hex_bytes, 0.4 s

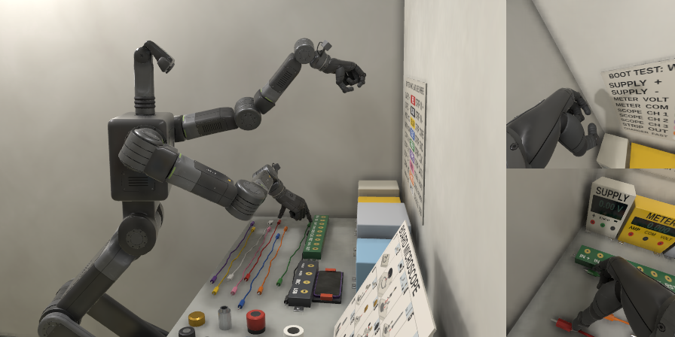R 130 557 1678, 1 91 42, 96 10 -25, 72, tips 15 -12 123, 15 106 124, 6 44 74, -10 40 66, -21 39 60. L 345 85 1579, 40 91 -13, -85 32 -41, 8, tips 17 -30 106, 18 -64 108, 7 -44 75, -10 -40 66, -21 -39 60. Base. Camera 1339, -1 21 98, 100 5 0

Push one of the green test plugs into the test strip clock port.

7F7843805800800800406800800800800800800800800800800800800800800800800800800800800800E99800800800800800800800800800800800800800800800800800800
